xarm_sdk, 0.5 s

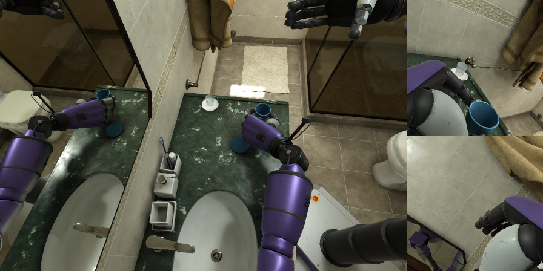R 669 -5 538, -12 99 0, 99 12 -3, 168, tips 26 -18 216, 37 182 218, 7 183 219, -22 184 213, -49 181 180. L 724 84 76, 48 -69 -54, -82 -57 0, 37, tips 26 -38 218, 26 -126 220, 11 -76 130, -17 -70 116, -38 -69 105. Camera 347 611 950, 44 -23 -87, -57 -82 -7
right.set_servo_cartesian([669.2, -4.7, 538.4, -98.6, -88.3, 15.7])
right.set_gripper_position(850)
right.move_thumb(26.2, -18.5, 216.2)
right.move_index(36.9, 182.3, 218.3)
right.move_middle(7.0, 183.1, 219.3)
right.move_ring(-21.9, 183.8, 212.8)
right.move_little(-49.1, 180.7, 180.0)
left.set_servo_cartesian([724.4, 84.4, 75.8, -180.0, -57.2, -55.0])
left.set_gripper_position(189)
left.move_thumb(26.1, -37.5, 217.8)
left.move_index(26.3, -126.5, 219.8)
left.move_middle(11.3, -75.8, 129.8)
left.move_ring(-17.0, -70.3, 115.7)
left.move_little(-37.6, -68.6, 104.6)

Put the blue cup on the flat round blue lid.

right.set_servo_cartesian([669.1, -4.5, 538.4, -99.6, -88.3, 16.7])
right.move_thumb(26.1, -18.5, 216.2)
left.set_servo_cartesian([718.5, 108.4, 115.5, -180.1, -57.4, -54.7])
left.set_gripper_position(103)
left.move_thumb(27.1, -54.4, 214.7)
left.move_index(27.5, -109.8, 216.6)
left.move_middle(11.4, -75.1, 118.2)
left.move_ring(-17.0, -71.3, 105.9)
left.move_little(-36.0, -70.5, 96.1)
